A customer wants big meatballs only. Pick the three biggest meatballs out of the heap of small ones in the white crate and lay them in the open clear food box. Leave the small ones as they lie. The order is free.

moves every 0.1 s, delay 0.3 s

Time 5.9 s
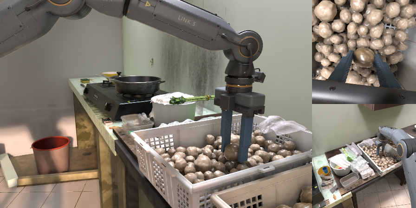C514 R551573404500600500545500410053e450473400

hold
hold
R499499500500500500497
R500496500500500500496
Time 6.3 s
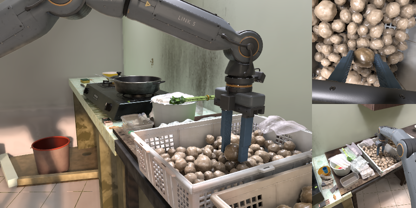C514 R551573404500600500545500410053e450473400

R500490500500500500508
R500482500
R500472500
R497465503
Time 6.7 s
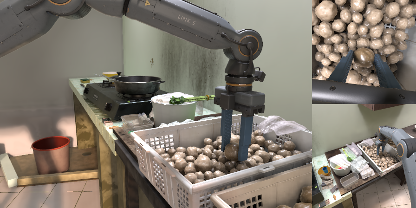C514 R551571404500600500545500410052e449473400

R491459511
R484460520
R474470529
R468481535
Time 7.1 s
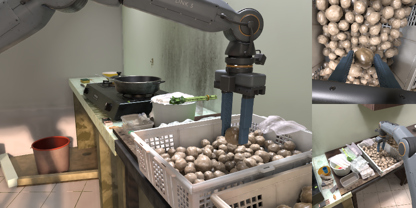C514 R550557406500600500545500410052e445467401

R466486539
R466489540
R465491540500499500500
R465494540
